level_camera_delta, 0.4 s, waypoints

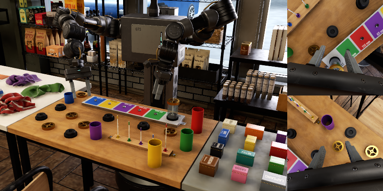R -272 509 1232, 19 89 -41, -91 0 -42, 54. L 60 511 1250, -24 97 -3, -14 -1 99, 54. Base. Camera 669, 0 38 92, 100 -1 0

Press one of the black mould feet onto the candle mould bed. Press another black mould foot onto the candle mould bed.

R453594422490503496500 L441592475499529496500 B500500500
